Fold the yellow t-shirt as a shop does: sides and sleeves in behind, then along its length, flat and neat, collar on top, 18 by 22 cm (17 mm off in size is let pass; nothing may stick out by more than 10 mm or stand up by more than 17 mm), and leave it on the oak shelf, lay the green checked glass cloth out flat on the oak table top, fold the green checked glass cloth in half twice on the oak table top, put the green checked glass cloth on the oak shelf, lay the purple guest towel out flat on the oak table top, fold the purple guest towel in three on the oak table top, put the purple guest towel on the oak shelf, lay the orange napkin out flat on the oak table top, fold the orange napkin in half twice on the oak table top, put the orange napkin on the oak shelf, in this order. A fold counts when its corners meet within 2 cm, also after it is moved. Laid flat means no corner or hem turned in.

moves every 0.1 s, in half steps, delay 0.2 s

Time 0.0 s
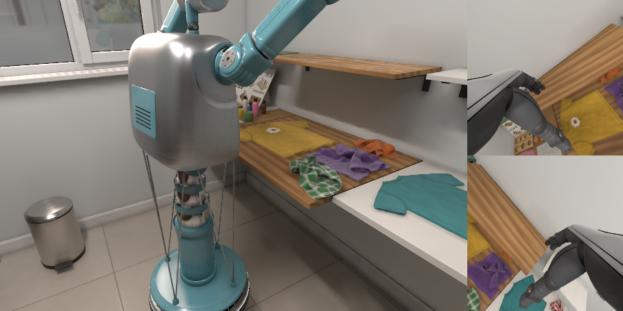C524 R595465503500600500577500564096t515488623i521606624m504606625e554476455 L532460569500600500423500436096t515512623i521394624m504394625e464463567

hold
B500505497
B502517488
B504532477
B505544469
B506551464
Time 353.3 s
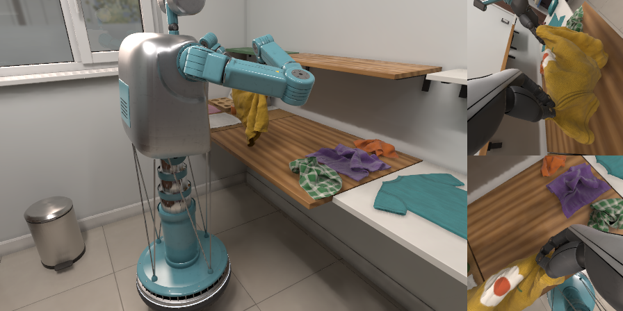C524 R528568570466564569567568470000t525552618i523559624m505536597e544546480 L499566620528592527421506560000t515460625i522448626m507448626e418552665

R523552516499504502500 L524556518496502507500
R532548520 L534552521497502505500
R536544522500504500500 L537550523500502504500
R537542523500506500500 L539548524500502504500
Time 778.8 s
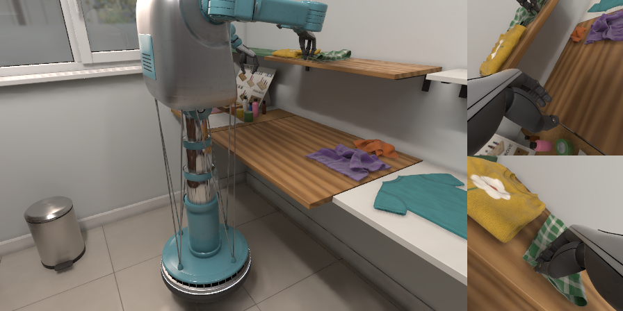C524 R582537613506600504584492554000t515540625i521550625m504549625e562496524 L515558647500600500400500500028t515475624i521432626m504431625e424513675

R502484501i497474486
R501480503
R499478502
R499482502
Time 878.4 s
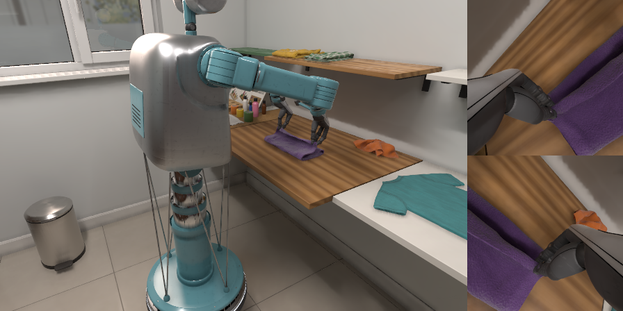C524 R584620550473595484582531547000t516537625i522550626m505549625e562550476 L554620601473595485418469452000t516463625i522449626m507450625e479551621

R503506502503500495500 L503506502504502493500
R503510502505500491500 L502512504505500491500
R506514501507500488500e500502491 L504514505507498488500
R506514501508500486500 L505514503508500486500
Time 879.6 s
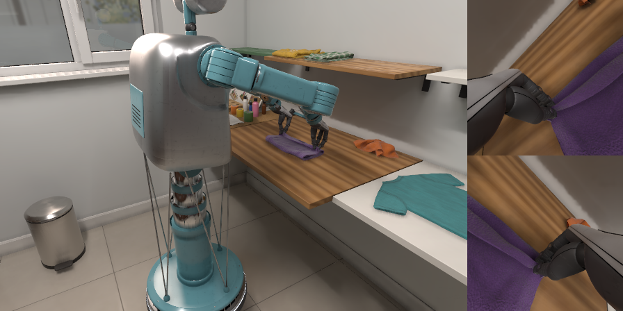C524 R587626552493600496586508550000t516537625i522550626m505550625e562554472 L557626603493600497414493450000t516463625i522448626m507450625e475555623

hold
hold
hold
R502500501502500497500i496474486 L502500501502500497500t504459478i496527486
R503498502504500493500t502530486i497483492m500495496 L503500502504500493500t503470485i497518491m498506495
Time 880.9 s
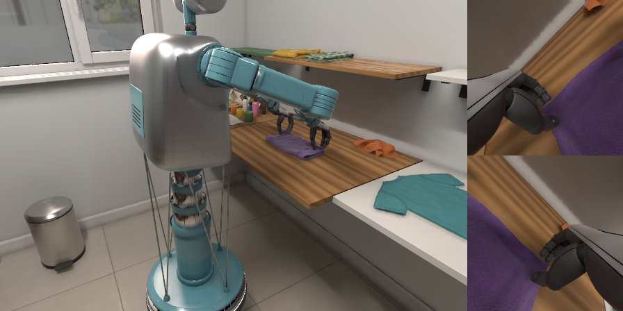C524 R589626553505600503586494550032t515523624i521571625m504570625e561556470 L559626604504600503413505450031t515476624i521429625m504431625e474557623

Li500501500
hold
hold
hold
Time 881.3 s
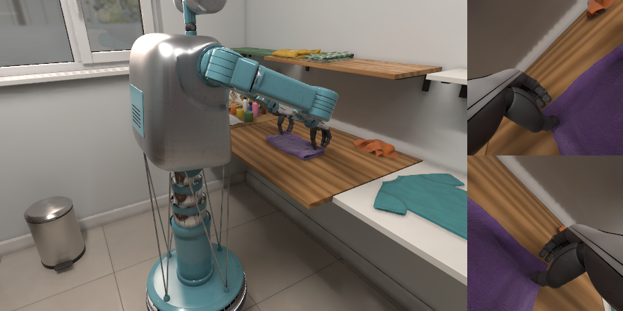C524 R590626554509599505586490550030t515524625i521569625m504569625e561557469 L560626605509599505414510450029t515475625i521431625m504431625e473558623

hold
hold
R503502499
hold
R500500500
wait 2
R502500501501500498500 L502500501
R505500503 L505500503501500498500
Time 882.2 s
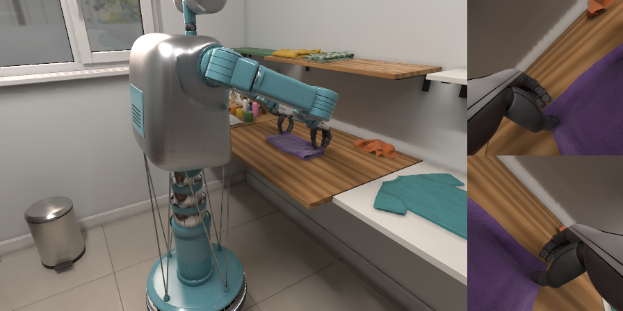C524 R590626554509599505586490550030t515524625i521569625m504569625e561557469 L560626605509599505414510450029t515475625i521431625m504431625e473558623

R510500506502500497500 L510498506502500497500
R516498509503500495500e500496509 L516498509503500495500
R521498512504500493500e500498512 L521500512504500493500
R524498514505500491500e498502512 L524500514505500491500
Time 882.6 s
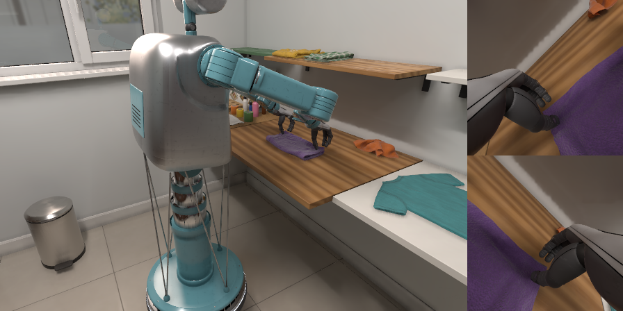C524 R592626555511599506586488550030t515524625i521569625m504569625e561557470 L562626606511599506414512450029t515475625i521431625m504431625e473558623

R523498513505500491500e499504511 L523496513505500491500
R521492512504500493500 L521490512504500493500
R517484510503500495500 L517484510503500495500
R513478510 L514478508
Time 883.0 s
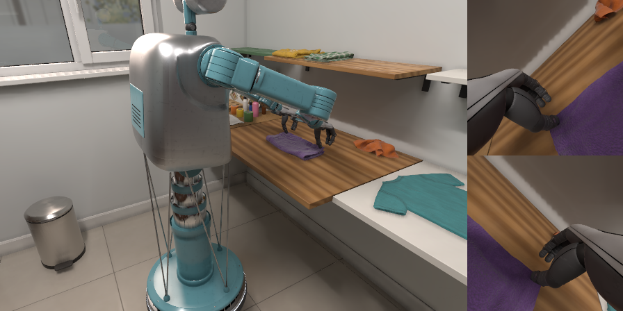C524 R597625557516598509585481549030t515524625i521569625m504569625e560557472 L567625608516598509415519451029t515475625i521431625m504431625e475559621

R507474504 L507474504
R502472501499500502500 L502472501
R498470499 L498470499499500502500
R495472497498500503500 L495472497498500503500e499476511
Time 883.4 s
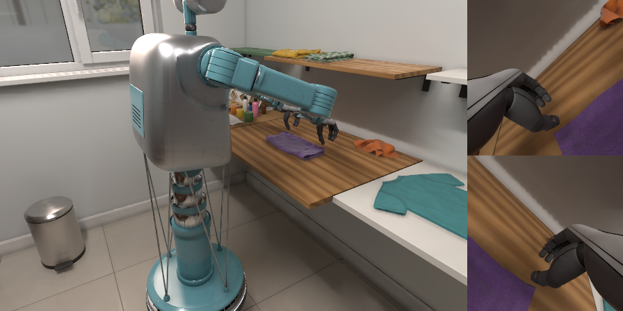C524 R599621559518598510585480549030t515524625i521569625m504569625e561556473 L570620610518598510415521451029t515475625i521431625m504431625e476557621

R493474496 L493474496498500503500
R495478497499500502500 L494478499498500503500
R497486498499500502500 L496486500
R498492499 L498492499
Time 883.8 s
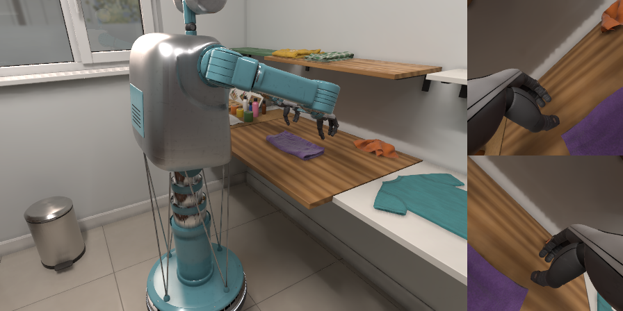C524 R598615558516598509585481549030t515524625i521569625m504569625e562552471 L568615609516598509415518451029t515475625i521431625m504431625e475553623

R498496499
hold
hold
L500500500
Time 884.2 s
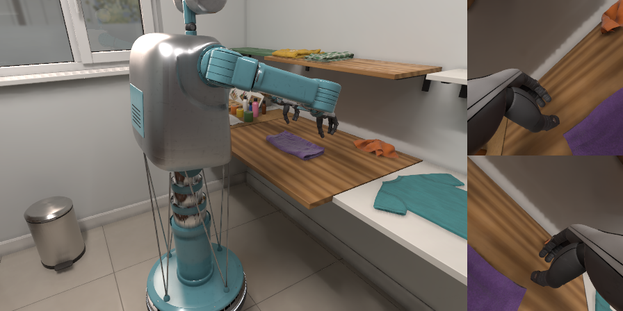C524 R598613558515598509585482549030t515524625i521569625m504569625e563551471 L568613609515598509415518451029t515475625i521431625m504431625e475552624

hold
R498504499499500502500 L498502499
R495508497 L495508497499500502500
R490516494499500502500 L490516494498500503500
R484524491498500503500 L485524489498500503500
R480530491497500505500 L482530487498500503500
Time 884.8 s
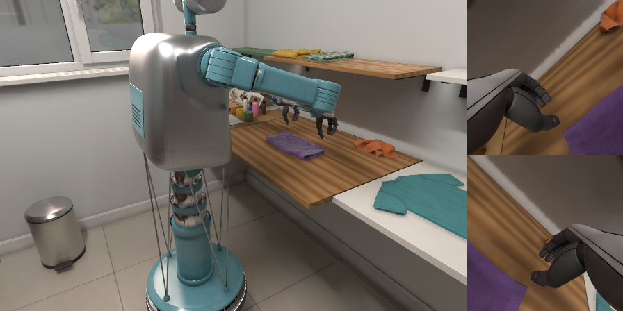C524 R597614558515599508585483549030t515524625i521569625m504569625e563551471 L567614608515599508415517451029t515475625i521431625m504431625e475552624

R478534490497502505500e497510498 L482534487497500505500
R482534492e497510501 L485534489
R488532493499500502500 L489532491499500502500
R491530495 L491530495499500502500
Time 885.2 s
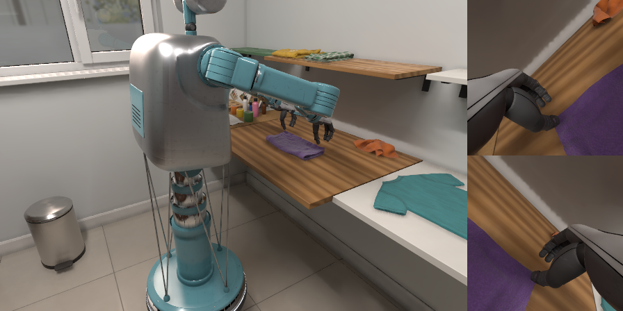C524 R593621556512599506586487549030t515524625i521569625m504569625e562554470 L563621606511599507414513451029t515475625i521431625m504431625e474555623

R497528498 L497528498
R497524501 L500524500
R497522501 L500522500
R500514500 L500514500
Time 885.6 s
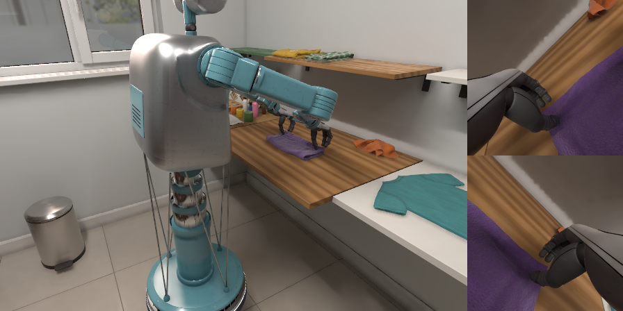C524 R591627555511599506586487549030t515524625i521569625m504569625e561557470 L562627605511599506414512451029t515475625i521431625m504431625e473559622

R501508498 L498508499e503498499
L500504500
hold
hold
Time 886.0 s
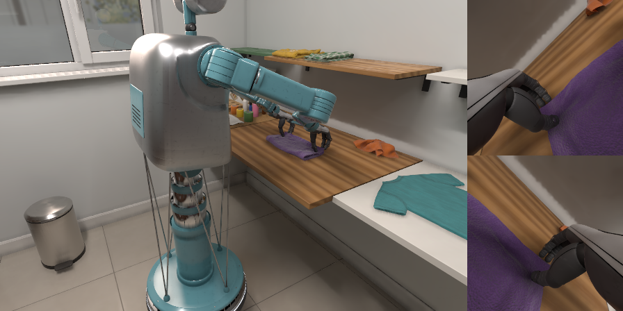C524 R591630555511599506586487549029t515525625i521569625m504569625e560559471 L562629605511599506414512450028t515475625i521431625m504431625e474560621

Rt500500499 Lt500501499
Rt500504499i500498500m500498500 Lt500497499i500502500m500503500
R498500499t500505500i500496501m500496501 L498500499t500495500i500504500m500505500
R497498498t500504500i500496500 L495498497t500496500m500505500
R497496498t500503500i500495500m500495500 L495496497t500497500i500504500m500505500
R497496498t500504500i500494500m500494500 L495496497t500496500i500504500m500505500
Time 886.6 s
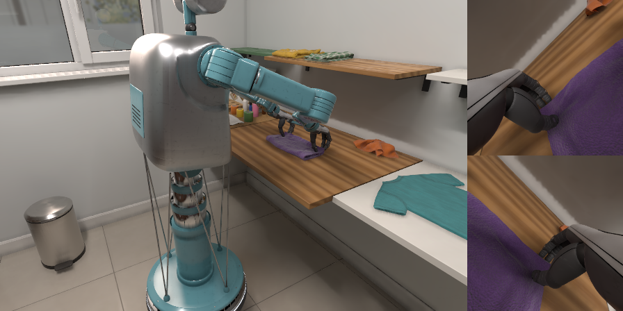C524 R591630554511599506586488549025t515527624i521567625m504568625e560559471 L562629605511599506414512451025t515473624i521433625m504433625e474560621

R495498497m500494500 L494498499i500504500m500505500
R494498499t500503500i500494500m500495500 L494498499t500497500i500504500m500505500
R494500499t500504500i500494500m500494500 L495500497t500496500i500504500m500505500
R495500497t500504500i500494500m500494500 L496500495i500504500m500505500
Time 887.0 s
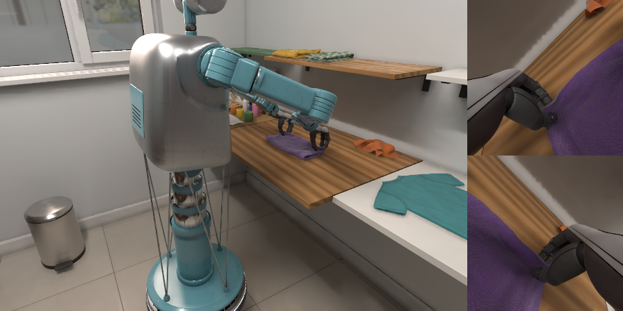C524 R590629554511599506586487549015t515531624i521561626m504561626e560559470 L560629604511599506414512451014t515468624i521438625m504439625e473560622

R495500497t500504500i500494499m500494499 L495500497t500496500i500504500m500506500
R495500497t500504500i500493499m500494499 L495500497t500496500i500505500m500506500
Rt500504500i500494499m500494499 Lt500496500i500505500m500506500
Rt500505500i500495499m500495500 Lt500496500i500505500m500506499
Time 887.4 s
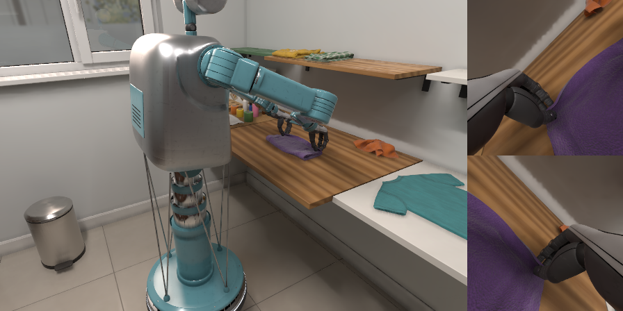C524 R589629553511599506586487549004t516535624i521554626m504555626e560559469 L559629603511599506414512451005t515465624i521442625m504445626e472560623

Rt500506500i500494499m500495500 Lt500495500i500506500
Rt500504499i500497499m500499500 Lt500494500i500507499
Rt501519493i498487495m501494497 Lt500497499m501502499
Rt503534485i497478490m501489494 Lt501482493i498513495m501508496
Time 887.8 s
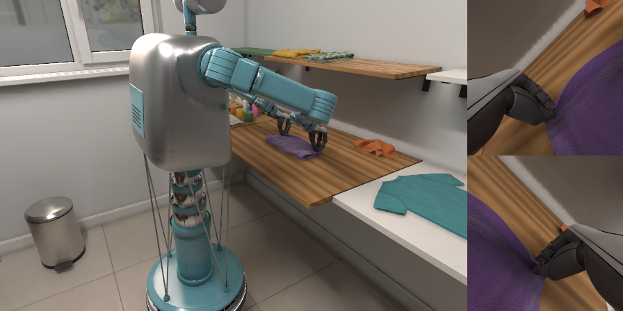C524 R588629553511599506586487549000t516536626i522552626m504550626e560559469 L559629603511599506414512451000t515463625i521446626m503450626e472560623

Rt505543477i496473485m501486491 Lt503467485i497521490m502512494
Rm501487492 Lt505458477i497527485m502515491
hold
Rt504540478
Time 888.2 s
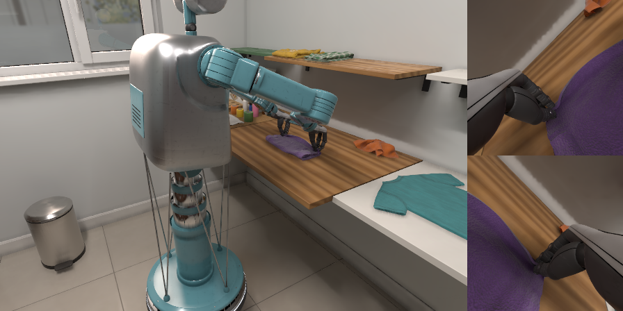C524 R588629553511599506586487549000t516537625i521549625m504547625e560559469 L559629603511599506414512451000t515463625i521448626m503453625e472560623

Lt507465480
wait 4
R498498499 L500498500
R497494498 L498494499
R495486497 L495486497
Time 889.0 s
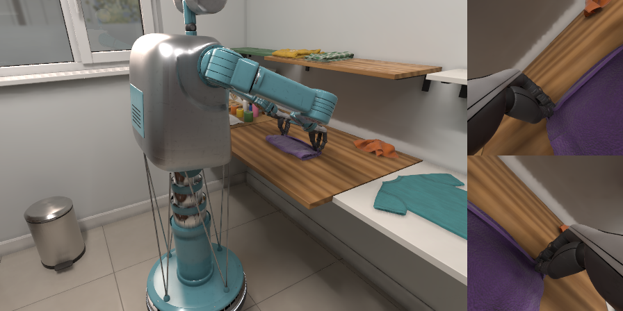C524 R588629553511599506586487549000t516541624i522550626m504546624e560559469 L559629603511599506414512451000t513457623i521451625m504453625e472560623

R493480496 L493480496
R491474495 L491474495
R491472495e507480492 L491470495
R491472495 L491472495
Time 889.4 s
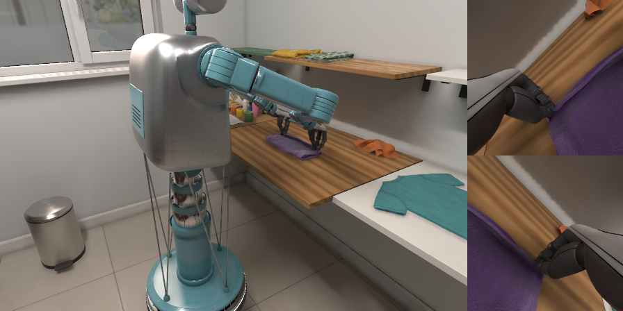C524 R587626553511599506586487549000t516541624i522550626m504546624e561558467 L558626603511599506414512451000t513457623i521451625m504453625e471559624

R493478496499500502500 L491478495
R495486497 L495486497
R498490499 L498492499
hold
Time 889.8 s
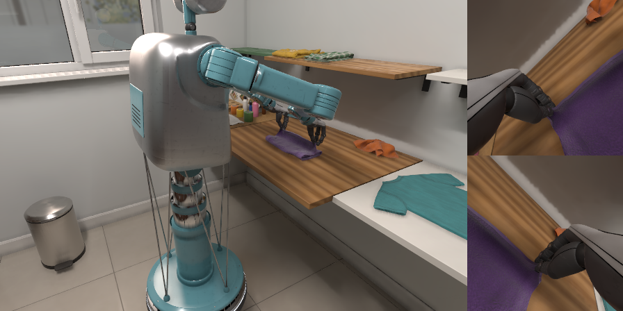C524 R585621551511599506586488549000t516541624i522550626m504546624e562555466 L556620601511599506414512451000t513457623i521451625m504453625e470556625

hold
hold
R495496497 L497496498
R490490494 L491490495
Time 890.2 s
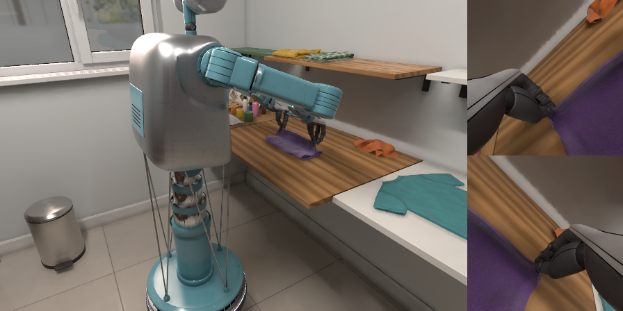C524 R585619551510599506586488549000t516541624i522550626m504546624e562554465 L556619601511599506414512450000t513457623i521451625m504453625e470556626

R483482490 L483480490
R478474485 L476474486499500502500e493484512
R473470482499500502500 L472470484
R469468482 L470468483
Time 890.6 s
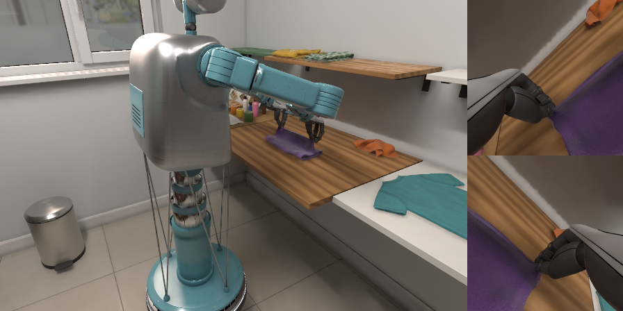C524 R582617550511599506586488549000t516541624i522550626m504546624e562553464 L553616600511599506414512451000t513457623i521451625m504453625e469555627

R469470482499500502500 L469470482499500502500
R467476481498500503500 L466476483
R464484477e502488488 L463484479498500503500
R460488477498500503500 L462488478
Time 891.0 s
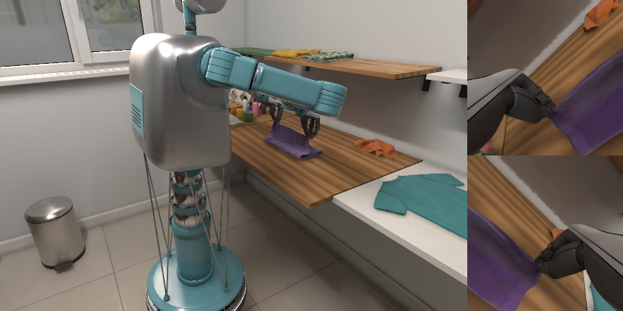C524 R576610546509599506586489550000t516541624i522550626m504546624e563551460 L547610596510599505414511450000t513457623i521451625m504453625e467552629

R460490477 L460492477498500503500
R460494477496500502500 L458494476498500503500e493496505
R460498477 L460498477498500503500
R462504478498500503500 L462504478498500503500
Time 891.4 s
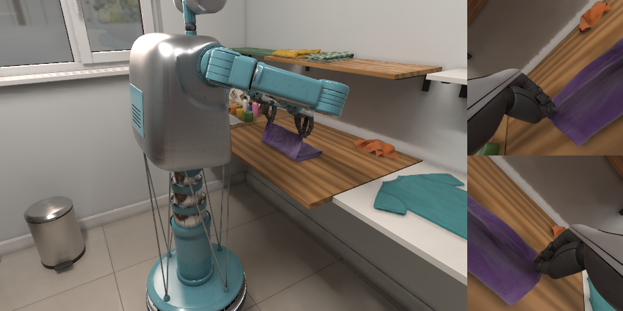C524 R567607541507600504586491550000t516541624i522550626m504546624e563550457 L538607591508600504414509450000t513457623i521451625m504453625e464552631

R462514478498500503500 L462514478498500503500
R463520479498500503500 L463520479498500503500
R464524477498500503500e496512495 L463522479
R465524480498500503500e496512495 L463524479500500504500
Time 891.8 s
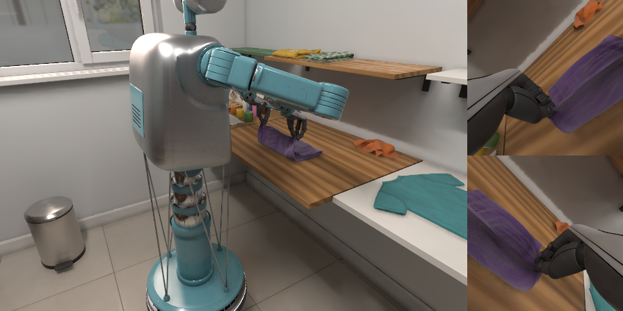C524 R559609536505600503586494550000t516541624i522550625m504546624e563551455 L530609586506600503414506450000t513456623i521451625m504453625e462553632

R465526480e493516496 L465526480
R467528481499500502500 L468528479499500502500
R469532482 L470532480
R470534483 L472534484
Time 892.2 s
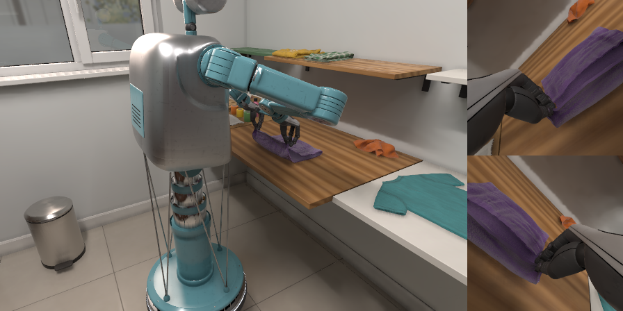C524 R551614532504600502586496550000t516541624i522550625m504546624e561555454 L522614582504600502413504450000t513456623i521451625m504453625e460557631

R472534484 L474534485e494516494
R476532486 L476532486
R483524490 L481524489
R490516494 L490516494
